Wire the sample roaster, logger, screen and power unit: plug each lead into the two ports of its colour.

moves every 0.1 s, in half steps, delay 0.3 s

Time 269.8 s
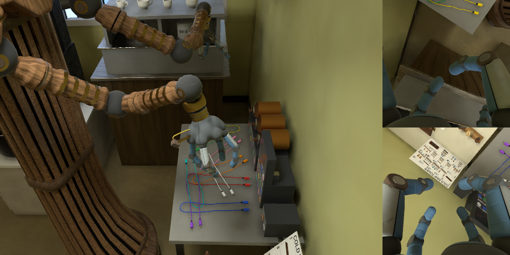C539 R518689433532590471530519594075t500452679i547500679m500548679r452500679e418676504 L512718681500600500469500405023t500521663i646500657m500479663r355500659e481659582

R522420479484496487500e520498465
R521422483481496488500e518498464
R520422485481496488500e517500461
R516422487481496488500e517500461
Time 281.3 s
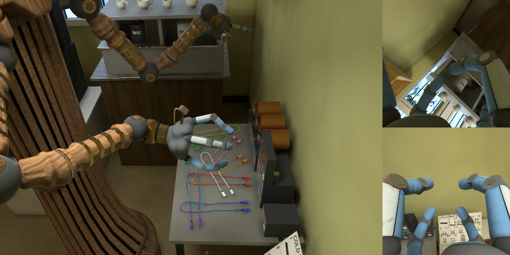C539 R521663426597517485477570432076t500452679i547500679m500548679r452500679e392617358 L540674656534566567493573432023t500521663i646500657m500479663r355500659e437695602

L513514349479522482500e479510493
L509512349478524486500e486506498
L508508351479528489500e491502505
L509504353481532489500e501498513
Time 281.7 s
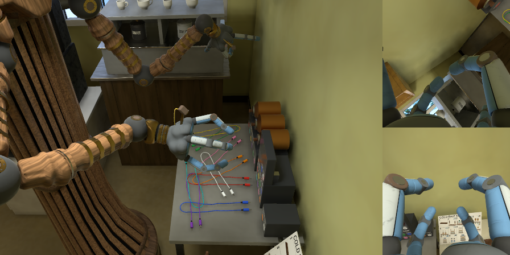C539 R521663426597517485477570432076t500452679i547500679m500548679r452500679e393617358 L547678624554565553495566425023t500521663i646500657m500479663r355500659e430699599

L507500357483538493500e510490526
L506496361488544497500e523480538
L502494368493546501500e533470549
L498494384497546503500e543462556
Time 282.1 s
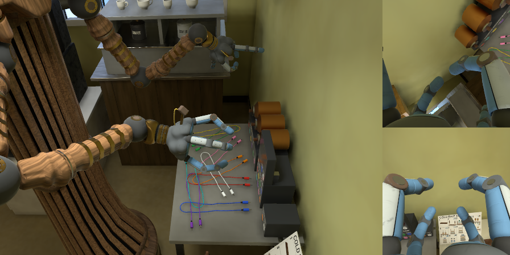C539 R521663426597517485477570432076t500452679i547500679m500548679r452500679e393617358 L550680590568566532485555418023t500521663i646500657m500479663r355500659e427700599

L494494404498542504500e545458557
L490492422499538506500e549456554
L485490433501534507500e550452550
L482490440503532508500e550450546
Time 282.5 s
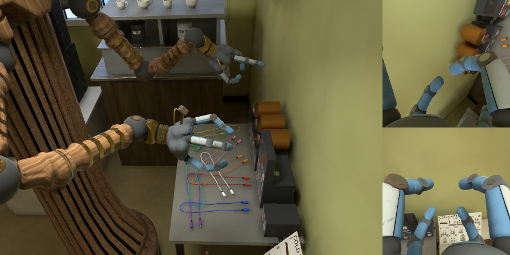C539 R521663426597517485477570432076t500452679i547500679m500548679r452500679e392617358 L551680559574567505460551424023t500521663i646500657m500479663r355500659e433695608

L481490448503530508500e550446541
L479490454505528509500e549444538
L476492459505526509500e548444534
L475494463504526511500e547444531
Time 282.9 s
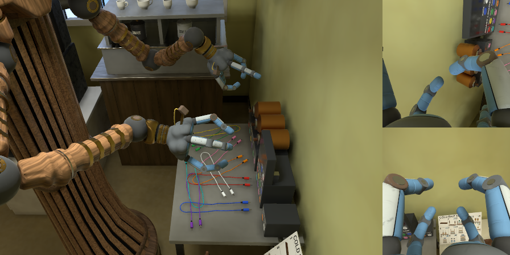C539 R521663426597517485477570432076t500452679i547500679m500548679r452500679e392617357 L548679542570570488440549437023t500521663i646500657m500479663r355500659e442686619

L472496468506524511500e546442529
L471496472509522510500e544440525
L469496476508522512500e542440523
L467498479508520512500e541440522
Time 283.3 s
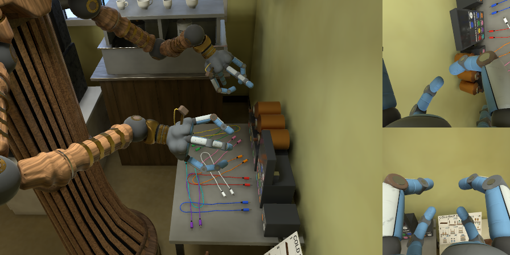C539 R521663426597517485477570432076t500452679i547500679m500548679r452500679e392617357 L543679532562576478426547452023t500521663i646500657m500479663r355500659e451675626

L467500486508518512500e538440518
L466502488508518512500e534440517
L465502491508516512500e533442514
L465502496509514515500e533442510
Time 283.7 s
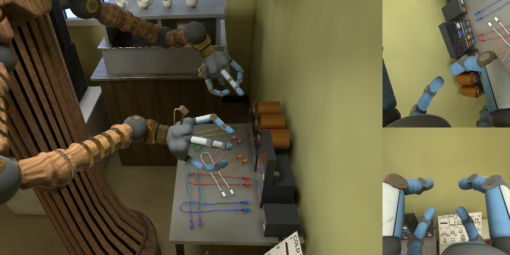C539 R521663426597517485477570432076t500452679i547500679m500548679r452500679e392617357 L536679526552582475416543467023t500521663i646500657m500479663r355500659e460662632

L466502498509514515500e531444509
L467504501510512513500e527444507
L468502504510510513500e526446505
L467500505510510513500e524446504
